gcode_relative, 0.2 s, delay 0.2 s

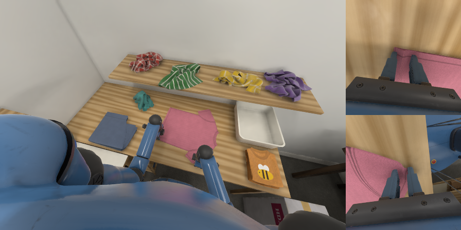R 318 -94 795, 0 0 -100, -100 9 0, 21. L 438 209 794, 0 0 -100, 100 -9 0, 29. Base. Camera 98 17 1610, 56 14 -82, 24 -97 0

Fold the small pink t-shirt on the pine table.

T1 G91 G1 X3.0 Y-0.6 Z0.0 A0.1 B0.1 C0.0 S9.0
T2 G91 G1 X2.4 Y-0.4 Z0.0 A0.0 B-0.3 C0.0 S9.6
